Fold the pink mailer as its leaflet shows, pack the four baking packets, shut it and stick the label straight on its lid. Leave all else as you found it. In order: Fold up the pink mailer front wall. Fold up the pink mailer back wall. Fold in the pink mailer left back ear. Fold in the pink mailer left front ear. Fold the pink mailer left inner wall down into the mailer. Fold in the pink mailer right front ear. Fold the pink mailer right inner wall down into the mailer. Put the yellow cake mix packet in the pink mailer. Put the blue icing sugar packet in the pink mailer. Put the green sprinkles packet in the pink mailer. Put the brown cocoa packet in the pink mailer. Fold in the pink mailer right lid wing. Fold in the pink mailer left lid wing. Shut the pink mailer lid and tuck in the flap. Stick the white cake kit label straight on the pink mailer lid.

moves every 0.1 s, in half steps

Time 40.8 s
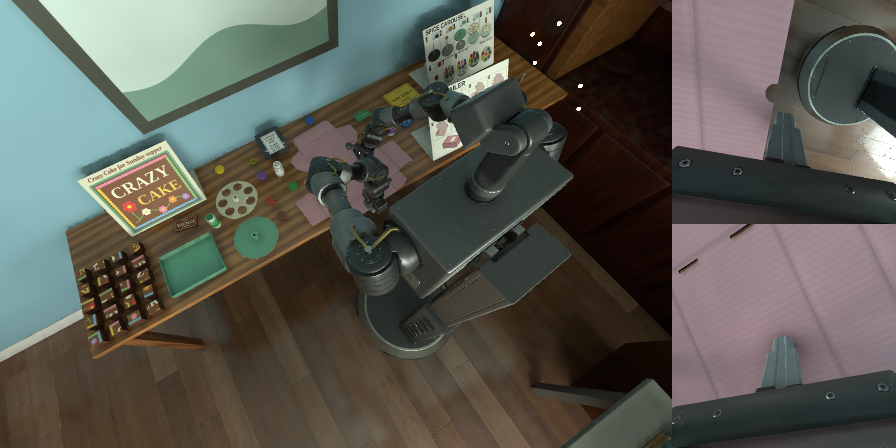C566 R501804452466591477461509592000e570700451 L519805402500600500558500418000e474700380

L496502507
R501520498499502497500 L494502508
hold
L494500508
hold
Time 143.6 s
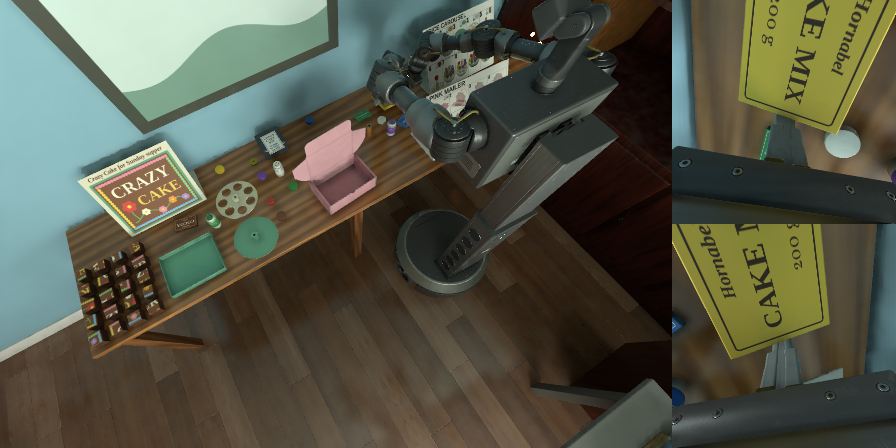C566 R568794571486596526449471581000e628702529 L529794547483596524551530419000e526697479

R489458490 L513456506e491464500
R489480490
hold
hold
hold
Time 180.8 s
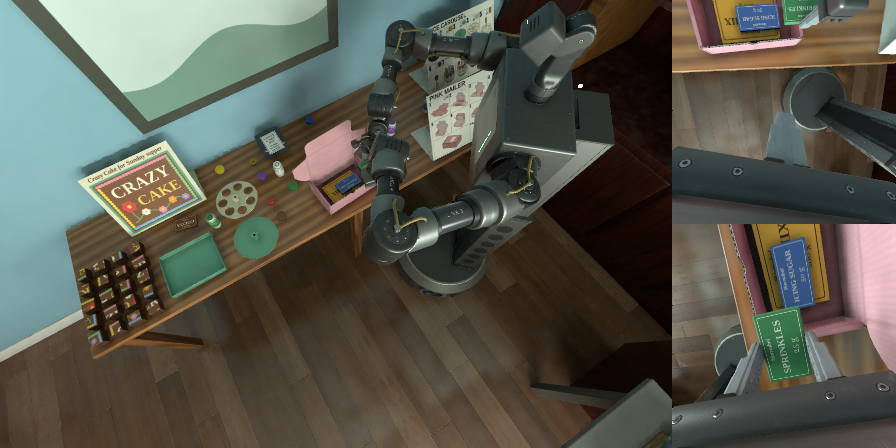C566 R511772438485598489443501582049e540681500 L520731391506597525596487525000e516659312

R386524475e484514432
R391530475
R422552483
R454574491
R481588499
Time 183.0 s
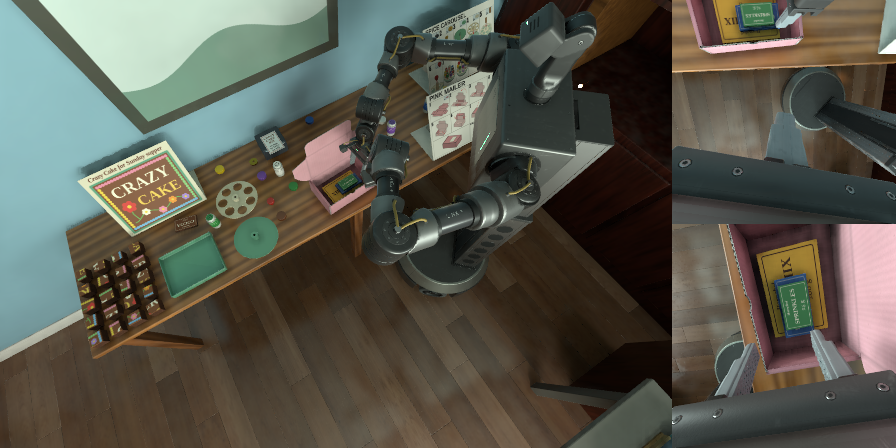C566 R504768434484598488441501581062e539680494 L520731390507597525596487525000e516659312

R598448522497496497500e516458556
R588444537497496497500
R578444554497494497500
R567442566494490495500
R556442578493490496500
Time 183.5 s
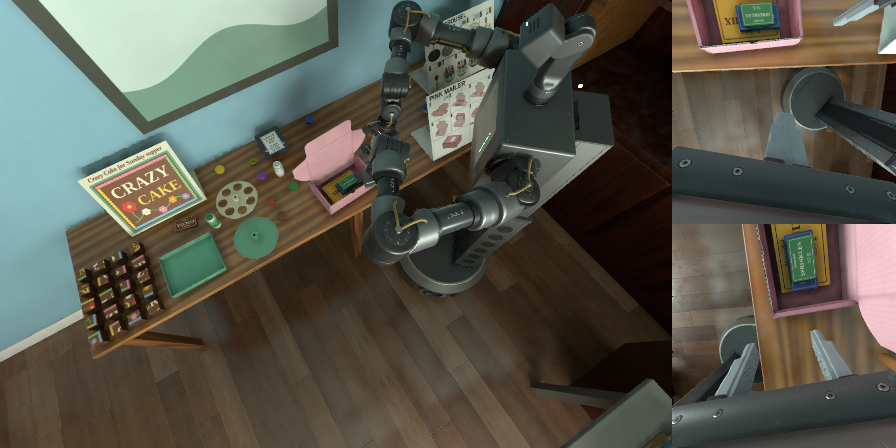C566 R525755444486598484438504578062e545670512 L520731390507597525596487525000e516659312

R547442584494490495500
R543442585494490495500
R541442586494490495500e573460593
R540442586494492495500
R540442586494492495500
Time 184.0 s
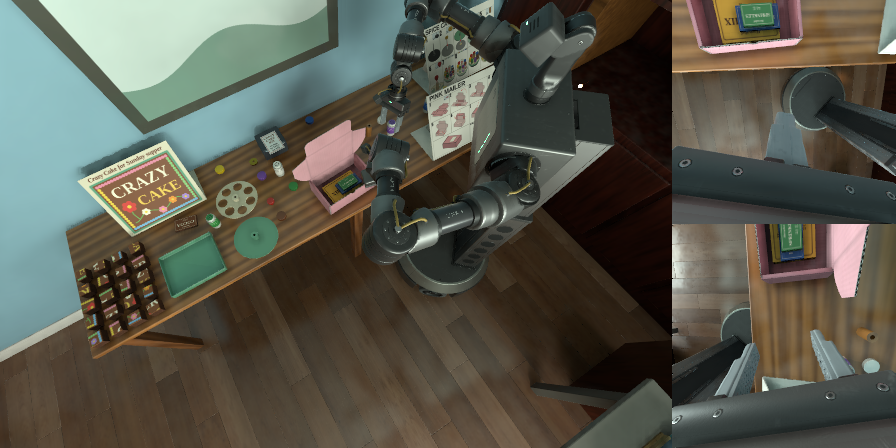C566 R535740464490597478432509573062e561661536 L520731390507597525596487525000e516659312

R540442588495490497500
R537446583495490497500
R524466553
R511486522
hold
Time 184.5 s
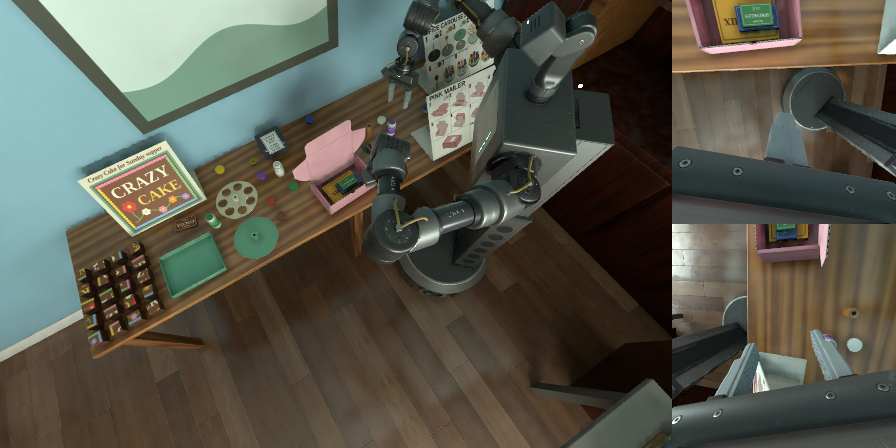C566 R542730480493596475428513568062e577657550 L521731391506597525596487525000e516659312

hold
hold
hold
hold
R503500503
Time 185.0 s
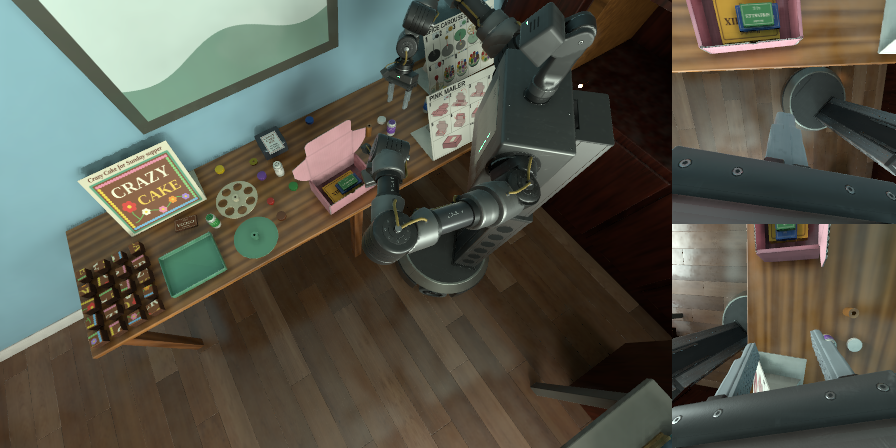C566 R542730480494597475428513568062e577657550 L520731391506597525596487525000e516659312

hold
hold
hold
hold
B500500501
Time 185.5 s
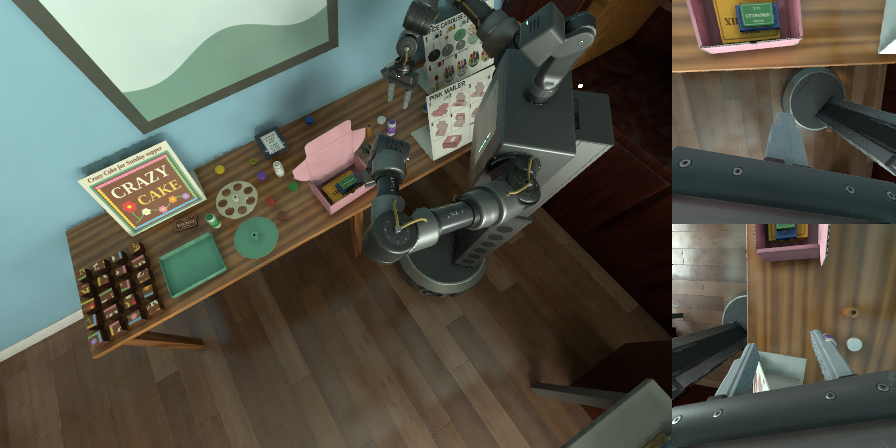C566 R542730480494597475428513568062e577657550 L520731391506597525596487525000e516659312

B500500505
B500500512
B500500521
B500500531
R499500496 L499500496 B500500540
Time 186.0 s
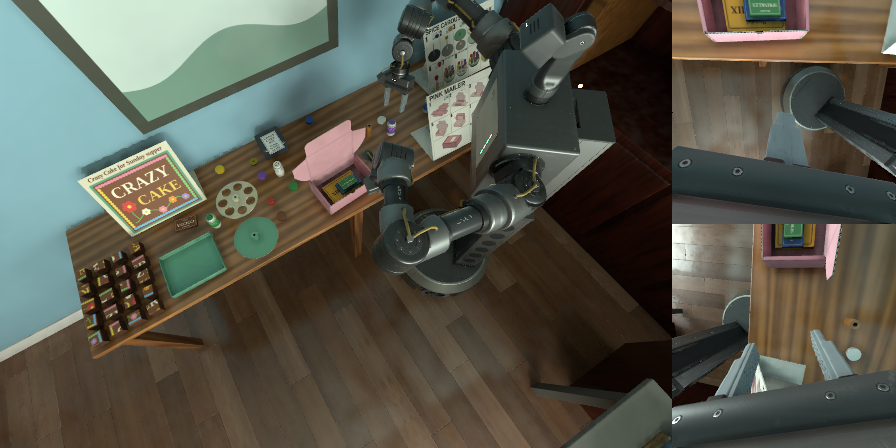C566 R538730474495597474424513563062e570657547 L522731383505597526594487531000e521659306

B500500548
B500500554
L502500498 B500500560
L502500498500498500500 B500500567
R500498498 B500500573
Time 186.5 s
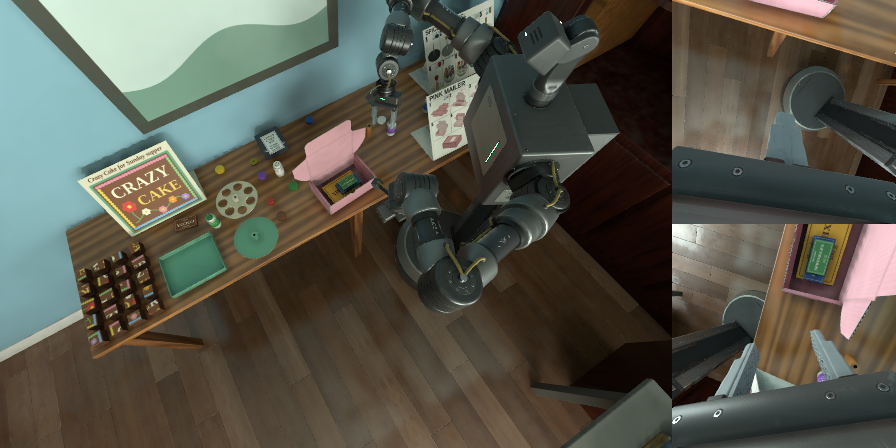C566 R526730452501597474412513545062e543657531 L530731360499597526585487551000e544659285

B500500578
B500500582
B500500584
L502498500 B500500587
B500500587
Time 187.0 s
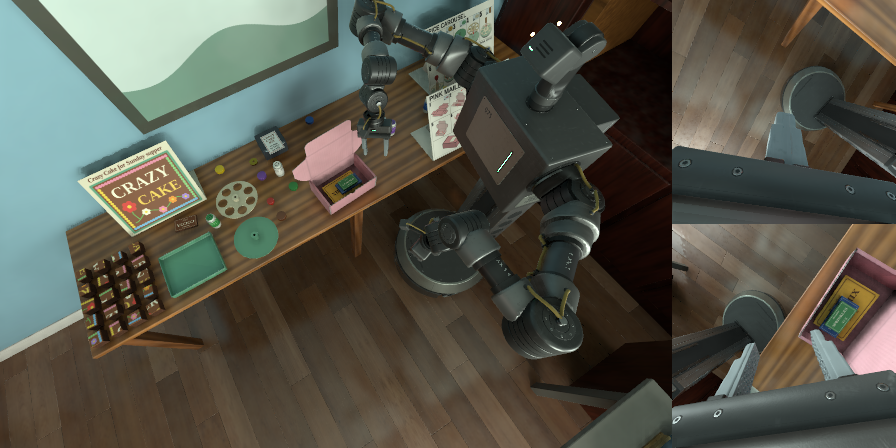C566 R518730418509597475402513518062e512657500 L549731331492597525566487574000e584659265

B500500587
B500500587
B500500585
B500500581
B500500576
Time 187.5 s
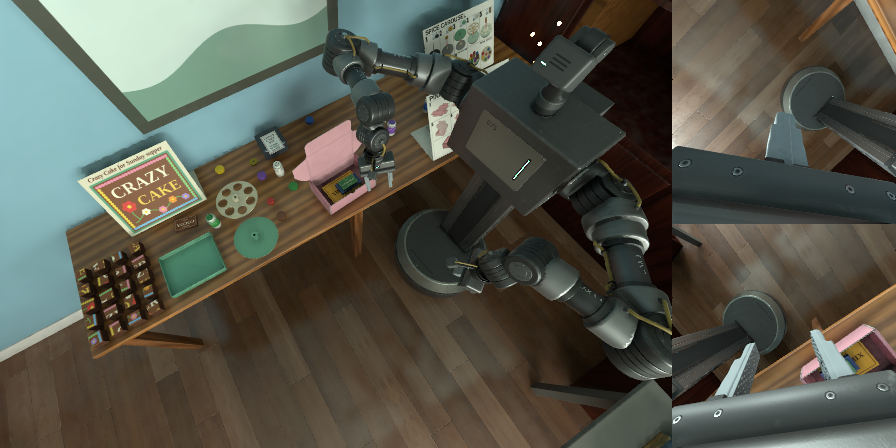C566 R520730384515597479402513488062e490657460 L576731310484597521541487590000e630659257

B500500573
B500500567
L499500502 B500500560
B500500553
B500500546
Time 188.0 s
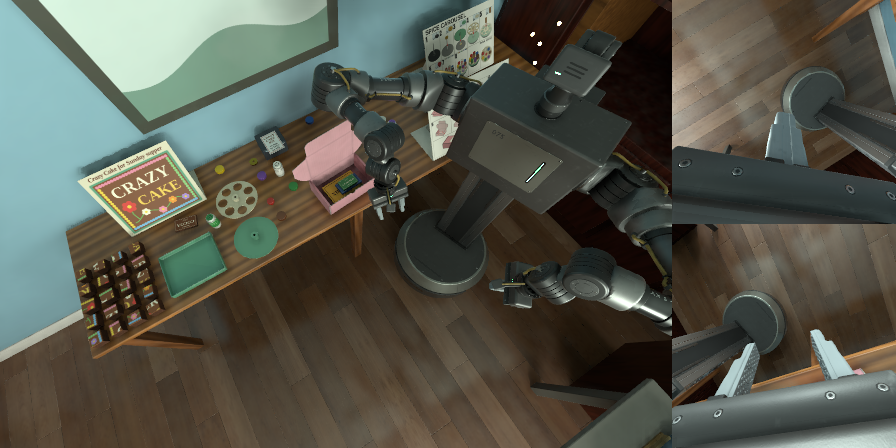C566 R529730360520597483407513466062e482657425 L599731300480597517520487597000e665659260

R498500504 B500500538
B500500529
L498500501 B500500520
B500500511
L497500502500502500500
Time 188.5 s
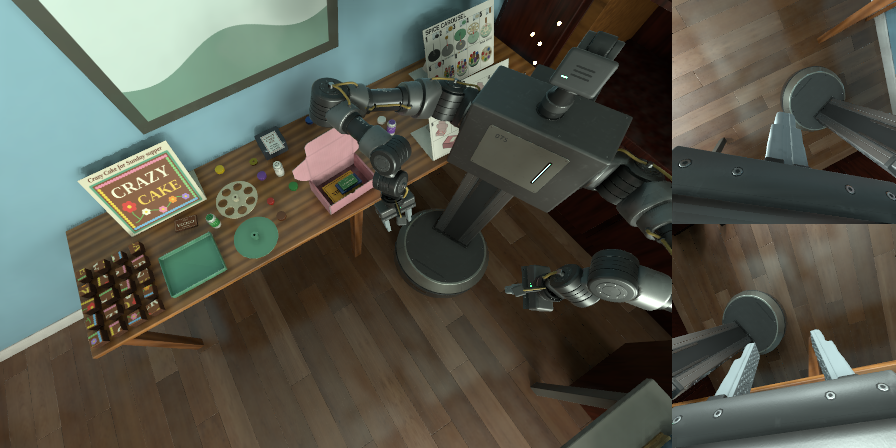C566 R533730352521597485410513459062e481657411 L608731298479597515512487598000e679659264

hold
R498500501
hold
hold
hold
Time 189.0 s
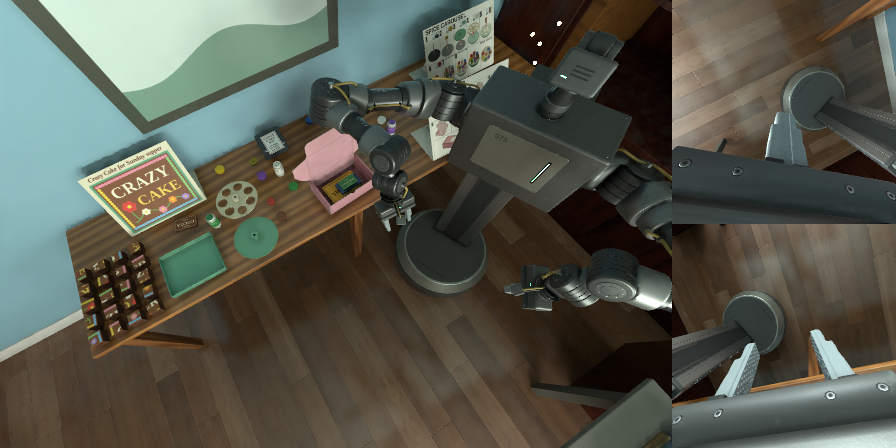C566 R533730352521597485410513459062e481657411 L608731298479597516513487598000e678659264

B501500500
B506500498
B512500495
B519500492
B525500489
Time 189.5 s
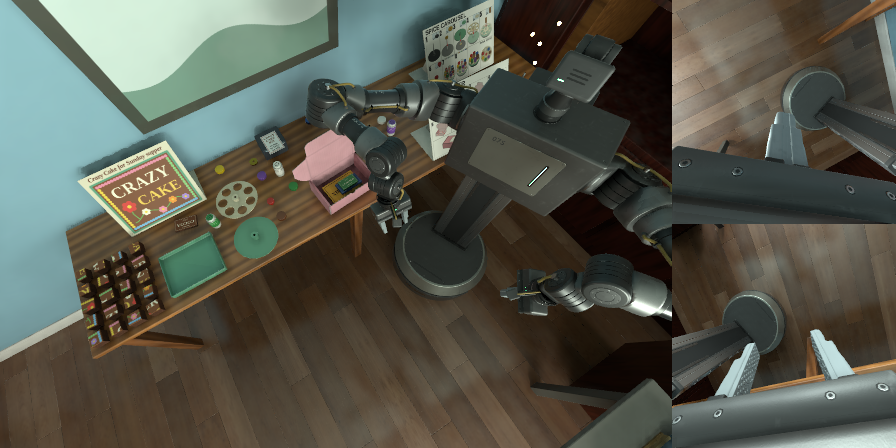C566 R529730349520597484409513460062e479657409 L603731294479597516515487598000e674659260

B532500486
B538499483
B543499481
B549499480
B554499479
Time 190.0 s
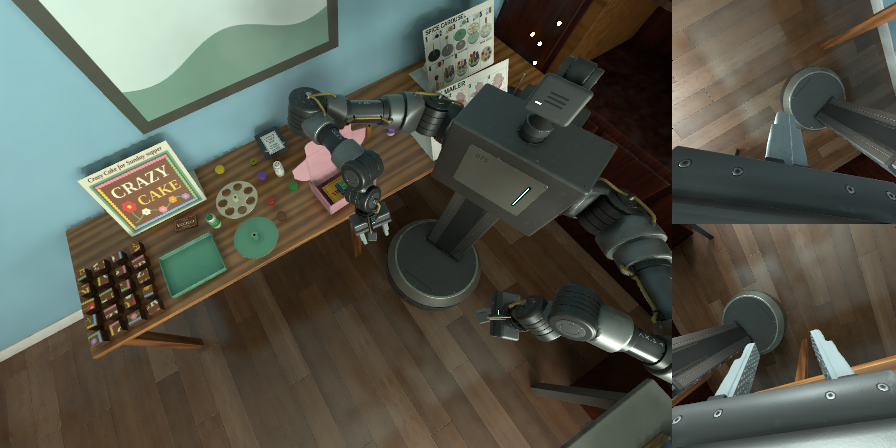C566 R512730339519597483407513466062e467657403 L582731279480597517521487597000e653659242

B559499475
B562498474
L497500500 B566498472
B571498471
B572498471
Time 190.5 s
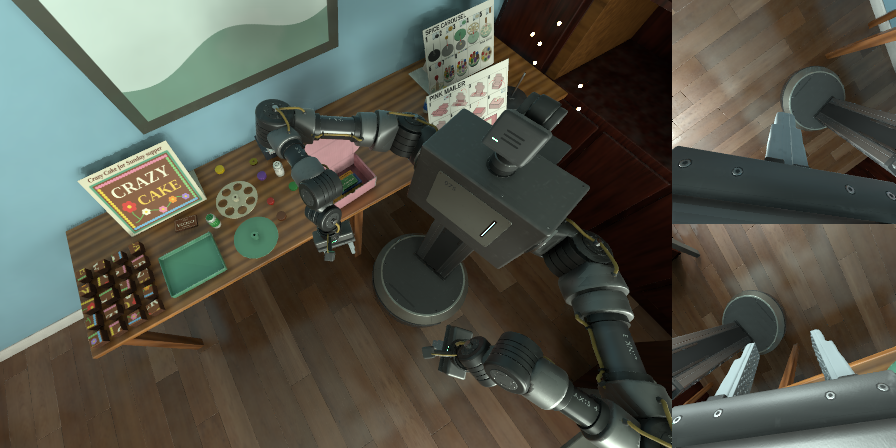C566 R484730325518597481404513476062e446657393 L548731259482597519531487594000e616659216

B575498469
B576498468
R499500502 B577498468
L499500502 B577498467
B577498468
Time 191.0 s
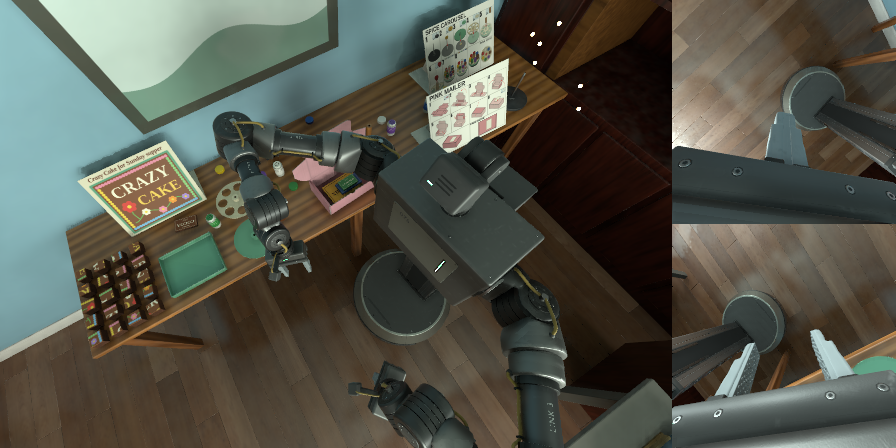C566 R450730313516597479402513487062e420657385 L505731239484597521541487590000e568659189

B577497468
B575497468
B573498470
B570498473
B568498472
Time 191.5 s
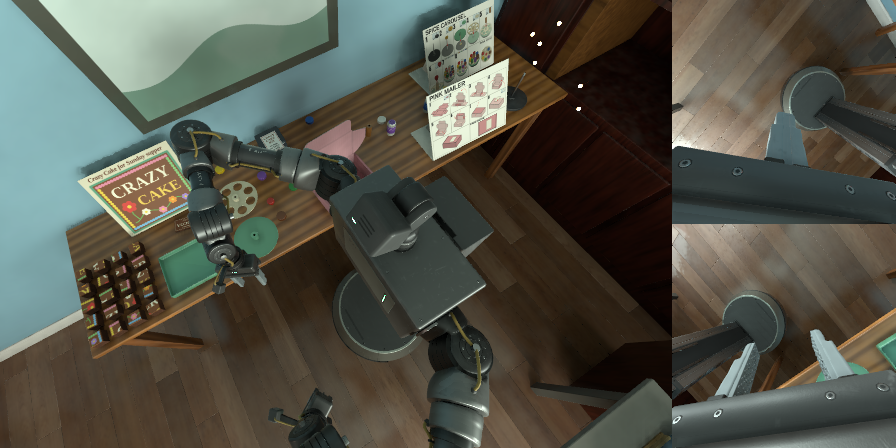C566 R416730305513597478401513498062e394657379 L463731225487597523551487585000e519659168

B564498473
B560498476
B556498477
B550499480
B545499483
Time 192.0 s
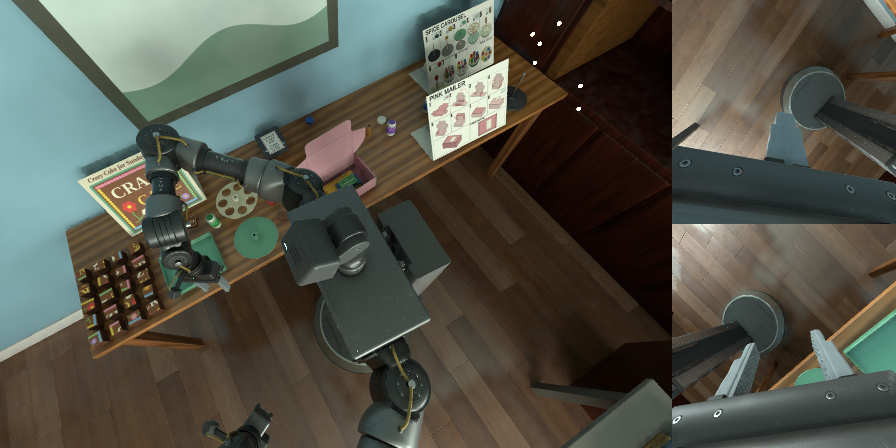C566 R389730301511597477401513507062e374657377 L429731218489597524558487580000e479659155

R504498500 B540499484
L504498500 B534499486
B527499490
B521499492
B515500494
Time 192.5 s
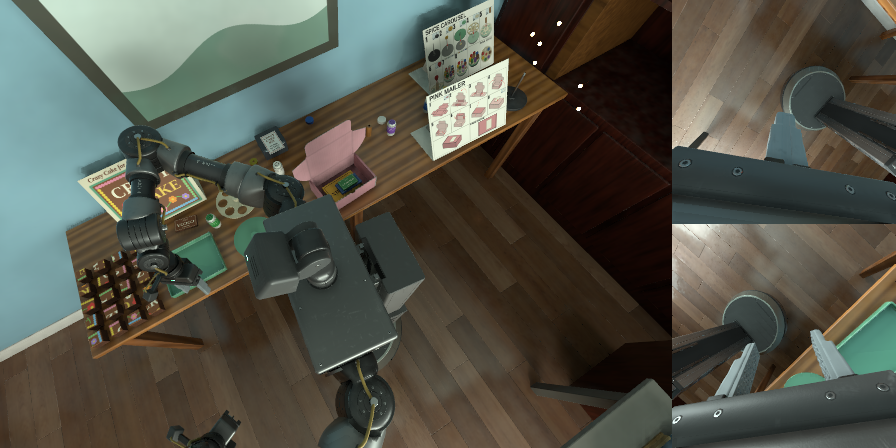C566 R375730300510597476401513511062e362657377 L412731215490597524562487578000e457659150

B508500497
hold
hold
hold
hold
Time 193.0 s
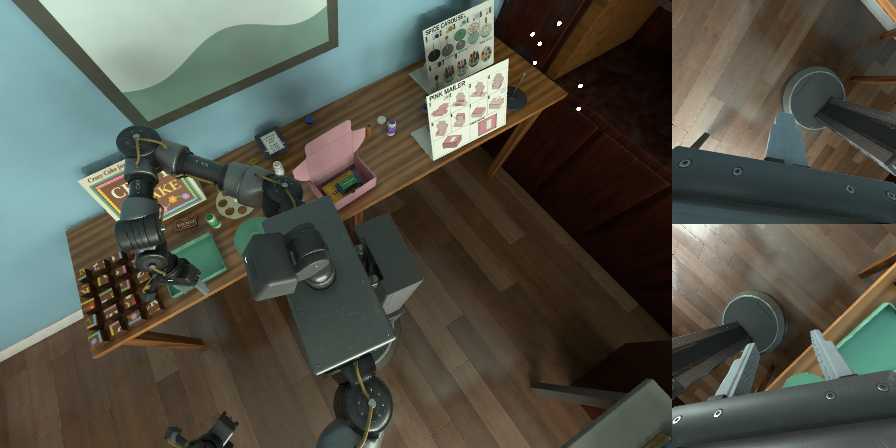C566 R375730299510597476401513511062e360657376 L411731215490597524562487578000e455659149

hold
hold
hold
hold
E498500
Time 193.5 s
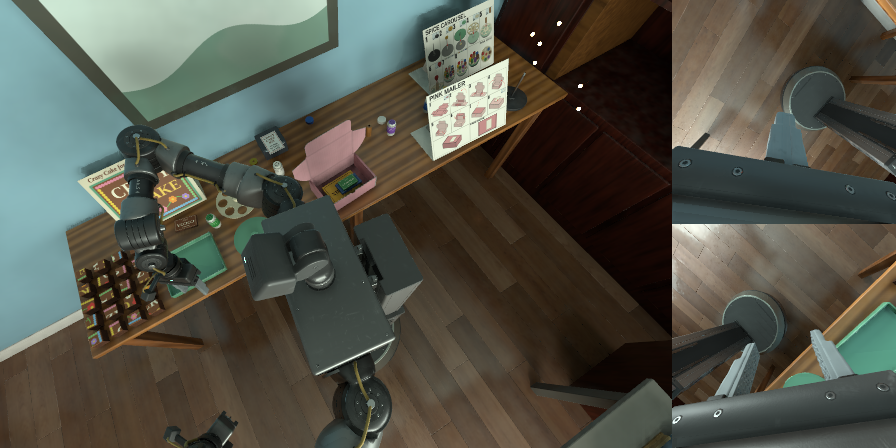C566 R375730300510597476401513511062e361657377 L411731215490597524562487577000e454659149

E484498
E457495
E423490
E390486
E366483
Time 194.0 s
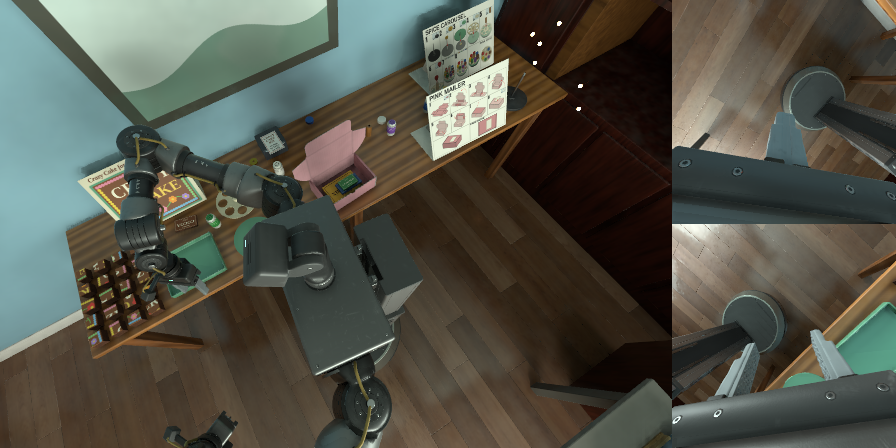C566 R375730300510597476401513511062e361657377 L411731215490597524562487577000e454659149

E354482
E355482
E369483
E395486
E431491
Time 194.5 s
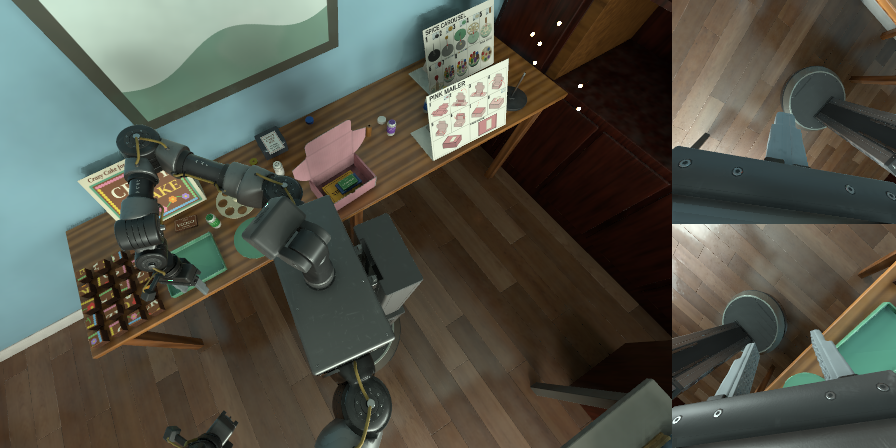C566 R375730300510597476401513511062e361657377 L411731215490597524562487577000e454659149

hold
hold
hold
hold
hold
hold
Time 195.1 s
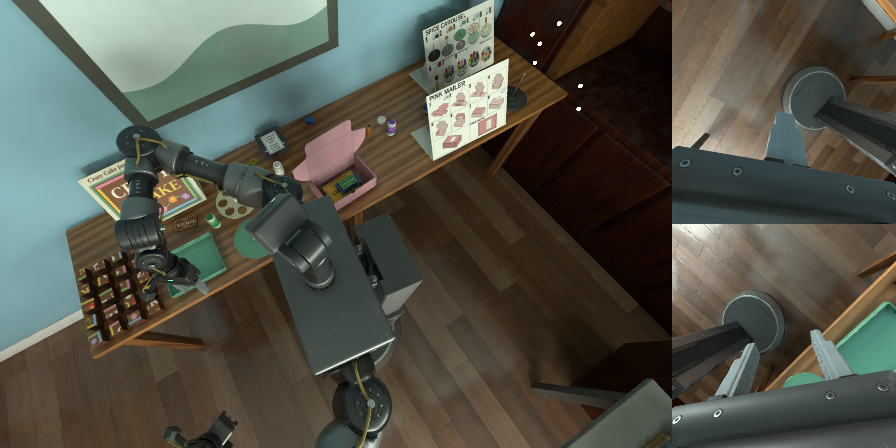C566 R375730300510597476401513511062e361657377 L411731215490597524562487577000e454659149

R481518533501512501500
R459536566503524500503
R445550589504530502500
R442550592504530502504
R445550589503530503500
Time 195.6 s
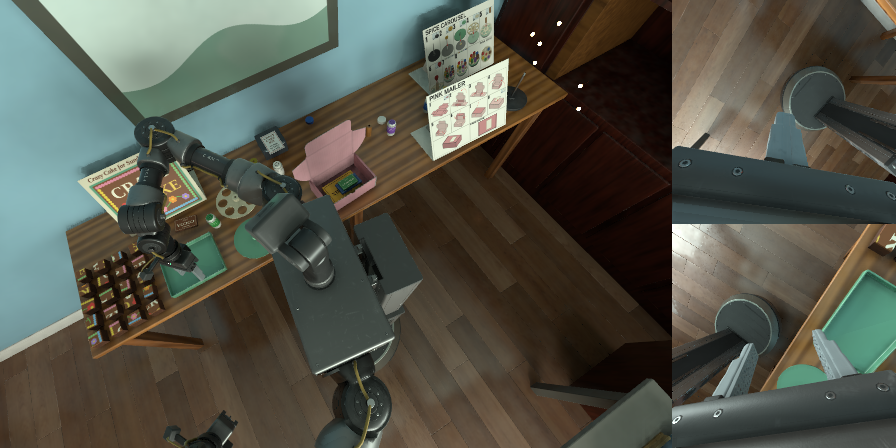C566 R364740316504597477406512531066e364664390 L411731215490597524562487577000e455659149

R445548586503532503500e534532571
R447548585504532502500
R445546586504530502500
R447548588504530502500
R445548589504530504504
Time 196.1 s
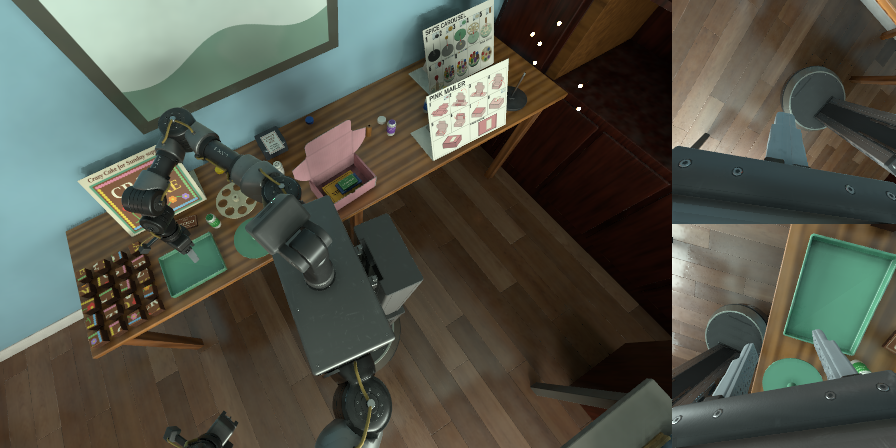C566 R350752337498598479417510555066e372672406 L411731215490597524562487577000e455659149

R447550588505532503500
R447548588505530503503
R447548588504530502500e526516533
R447548588503530503500
R445546586504532504500
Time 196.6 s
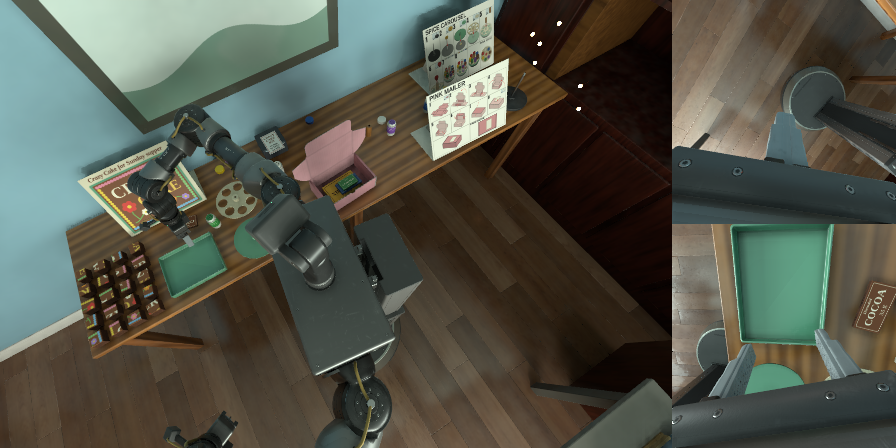C566 R337764359491598484433506574071e379678415 L411731215490597524562487577000e455659149

R447548588504532504500
R445548589504532502500
R445548589504530502504
R445548586505530503500
R447548588504530504505
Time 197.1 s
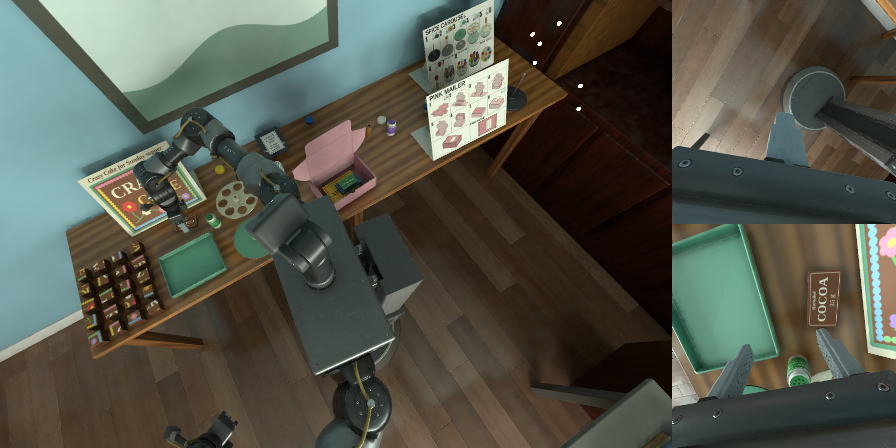C566 R324776381486599491455502589076e381683417 L411731215490597524562487577000e455659149

R447548585503530503500e494514490
R450544582503528503500e487516485
R464528553503520503500e485512486
R486512520e496506496
hold
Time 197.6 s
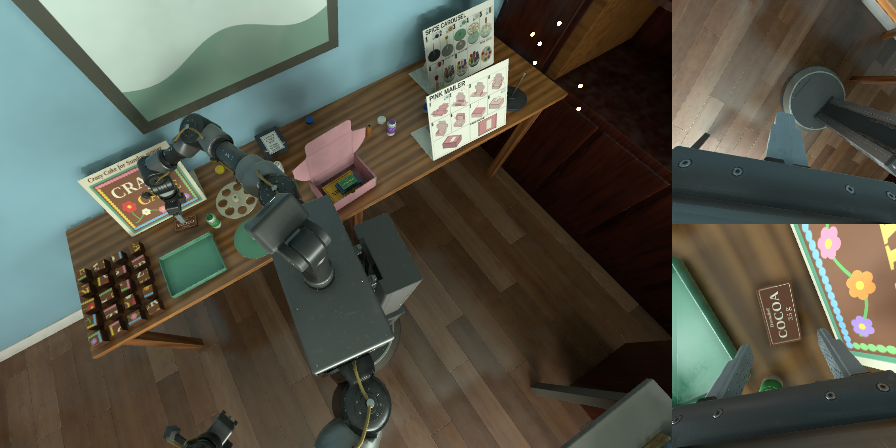C566 R315783394484598494470500595076e379686415 L411731215490597524562487577000e454659149

hold
hold
hold
R499500499
R499500496
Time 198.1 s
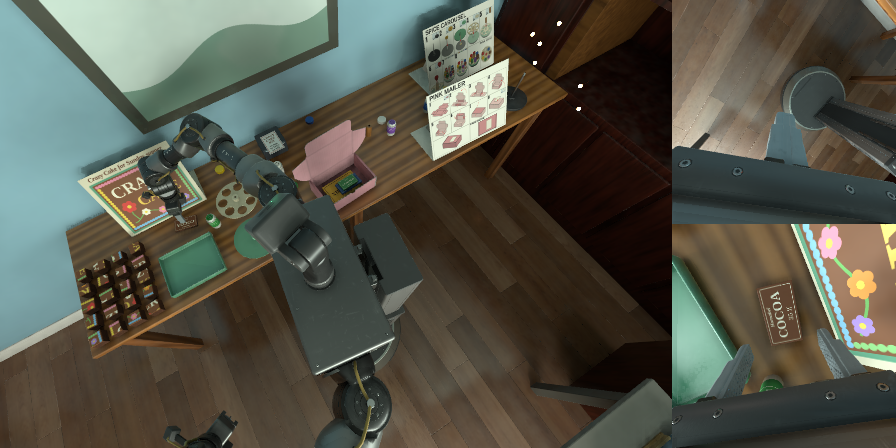C566 R315783394483598495470500595076e379686415 L411731215490597524562487577000e454659149

hold
hold
hold
hold
R489526497
R481552493
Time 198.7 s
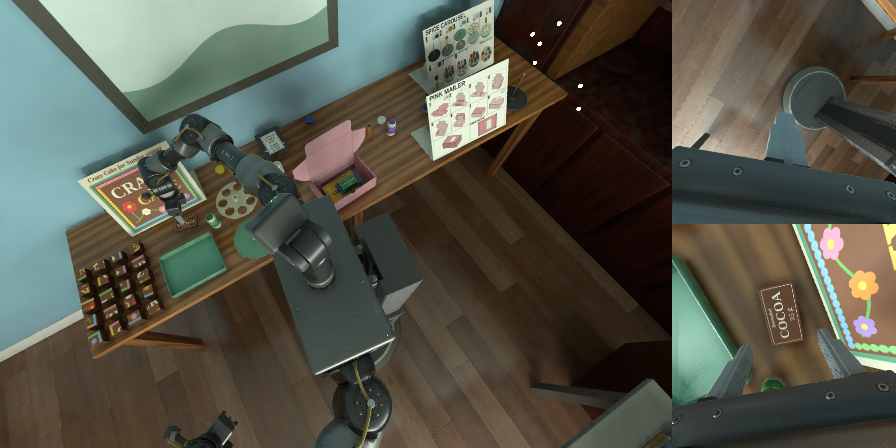C566 R315784393483598495470500595076e378687414 L411731215490597524562487577000e454659149

R475570490501502499500
R475568493
R481562493
R489552497
R493540498
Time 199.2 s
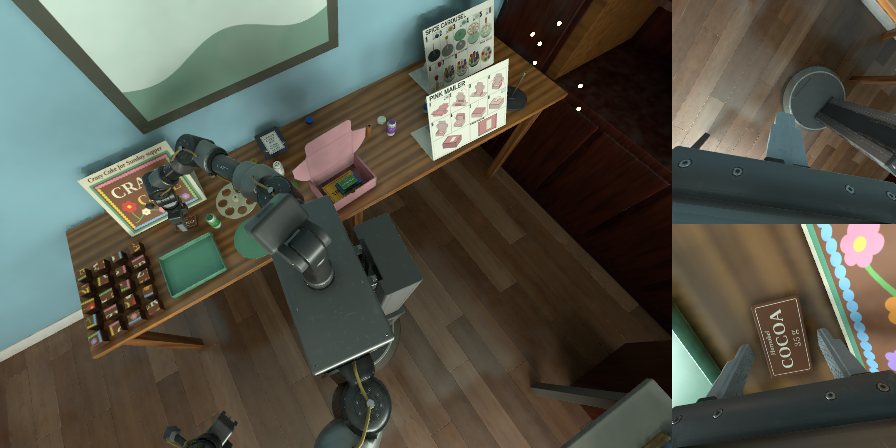C566 R310800391484599495471500596076e372697404 L411731215490597524562487577000e454659149

R496530498
R497518500
hold
hold
R501498501500500500472
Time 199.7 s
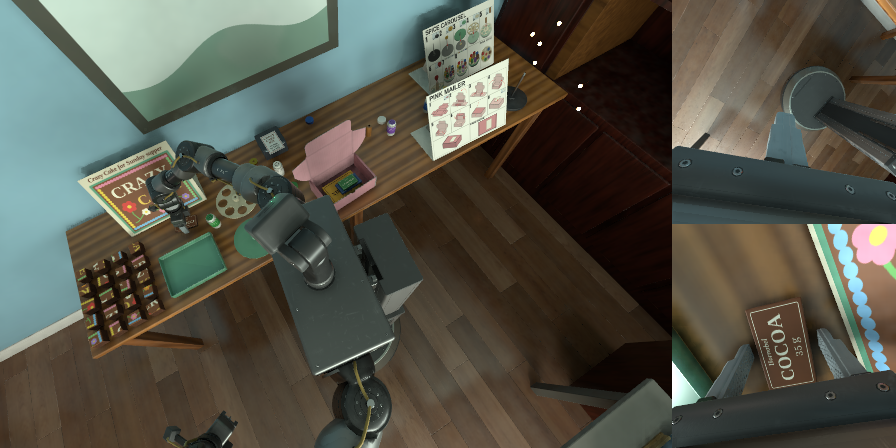C566 R309805391484599495471500596076e371700402 L411731215490597524562487577000e454659149

hold
hold
hold
hold
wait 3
R501500499500500500490
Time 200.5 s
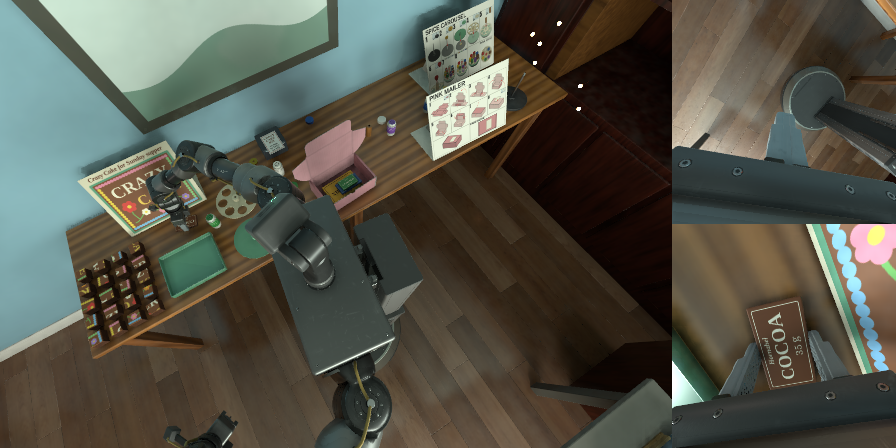C566 R309804392484599495471500596056e371700402 L411731215490597524562487577000e454659149

R501492499 L500506500
R500456500 L500542500
R500414500e511442530 L500582500
R503386497e513428536 L503608500
R508386491500498500500 L504610499
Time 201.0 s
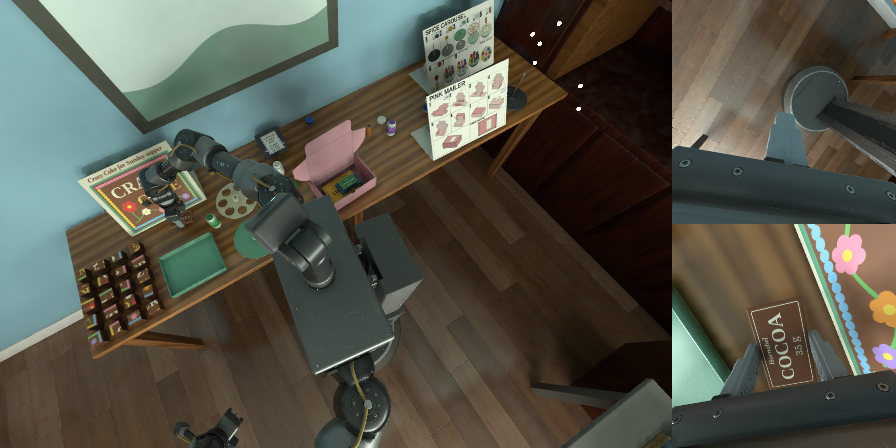C566 R309791391483598495471500596056e373691407 L411744215490597524562487577000e452668149

R523402469499488499500 L503610500
R542428444497478497500 L500602500
R554456422497470497500 L500566500
R563476409496468496500 L501528499
R568484402496466496500
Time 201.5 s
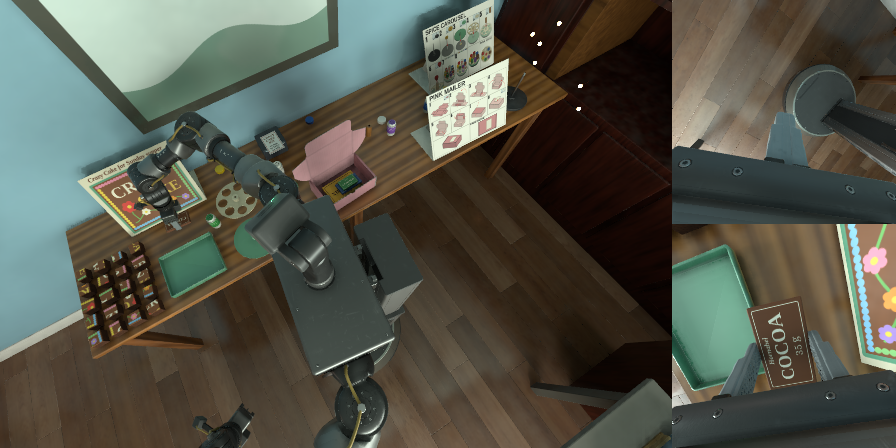C566 R319775378486599491455502589056e377683413 L411764215490597524562487577000e450682149

R568486402495466497500e496488498
R570486401495464497500
R570486401495464497500
R568486402495464497500
R568488402495464497500
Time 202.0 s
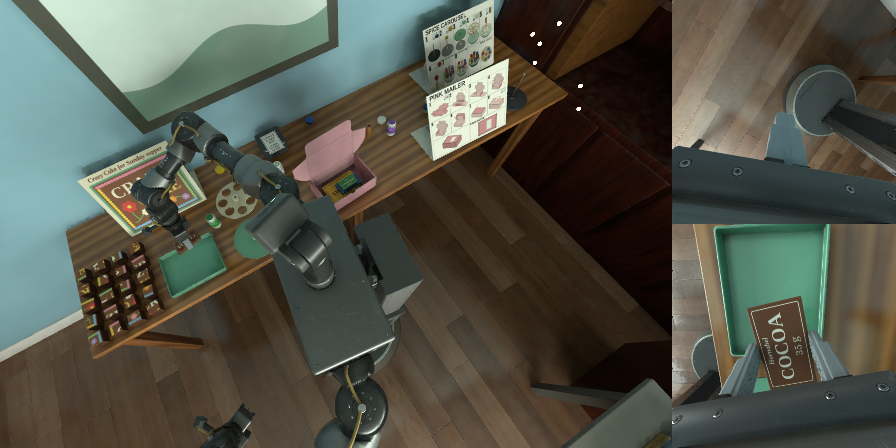C566 R336771354491598484431506572056e375681411 L411763215490597524562487577000e450682149

R568488402496464496500
R570486401496466496500e467490454
R569484404495466497500
R569486404495466497500
R569486404495464497500
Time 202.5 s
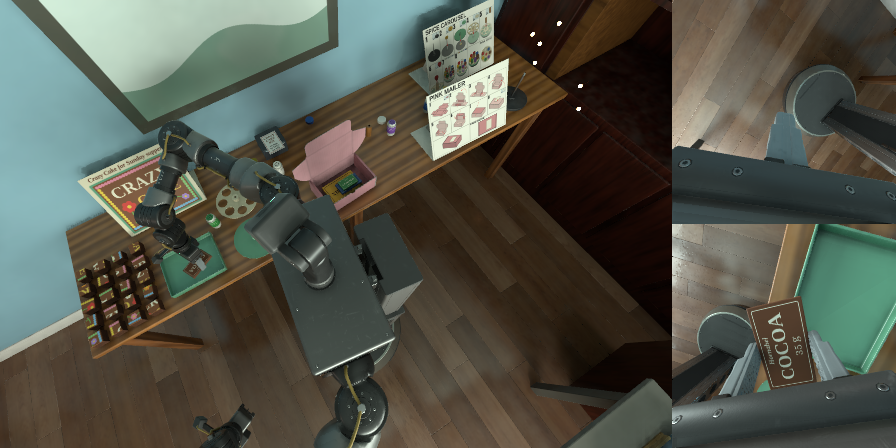C566 R353768330499598479413509549056e368680401 L411764215490597524562487577000e450682149

R569486404496464498500
R569486404496466498500e461490420
R568486405496466498500 L500500500
R568484405496466496500
R563486412496466496500
